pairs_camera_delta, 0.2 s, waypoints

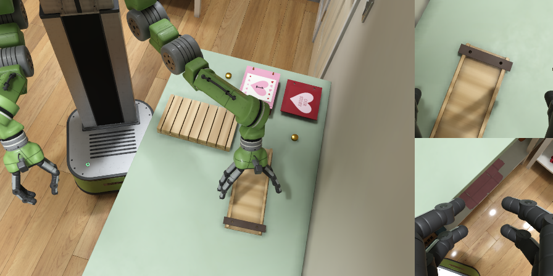R -442 145 1056, 23 85 47, -87 40 -29, 40, tips 19 -28 146, 18 28 147, -18 28 146, -18 -28 147. L 123 153 1157, 2 87 49, -99 8 -11, 126, tips 19 83 142, 18 -83 141, -18 -83 141, -18 83 141. Base. Camera 1219, 6 -52 -85

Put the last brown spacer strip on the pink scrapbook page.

R: position x=+0 y=+1 z=+0 rotation rx=+0.1 ry=-0.1 rz=+0.1 grip=+1 thumb thumb_x=+0 thumb_y=+0 thumb_z=+0 index index_x=+0 index_y=+0 index_z=+0 middle middle_x=+0 middle_y=+1 middle_z=+1 ring ring_x=+0 ring_y=-1 ring_z=+0 | L: position x=+0 y=+1 z=+0 index index_x=+0 index_y=+0 index_z=+0 middle middle_x=+0 middle_y=+0 middle_z=+0 ring ring_x=+0 ring_y=+0 ring_z=+0 | base forward=-5 left=+6 turn_left=-2.1
